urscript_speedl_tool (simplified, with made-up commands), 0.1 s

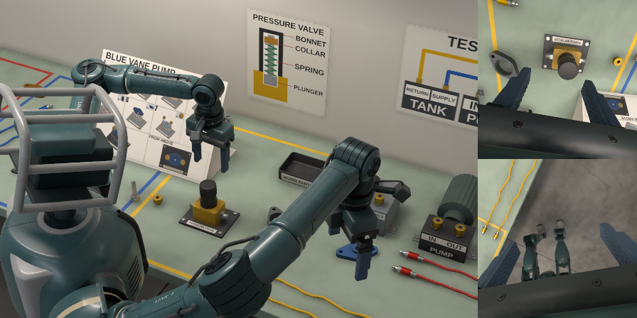R 182 961 966, 0 100 0, 29 0 -96, 110. L -84 1139 1459, -1 100 0, -84 0 54, 70. Base. Camera 1363, -1 61 79, 100 1 0

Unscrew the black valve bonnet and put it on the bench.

right: speedl(in_tool([0.000, 0.000, 0.000, 0.00, 0.00, 0.00]), a=5)
right: rq_move(0)
left: speedl(in_tool([-0.049, 0.053, 0.096, 0.01, -0.02, 1.31]), a=5)
left: rq_move(93)
set_base([0.000, 0.000, 0.00])
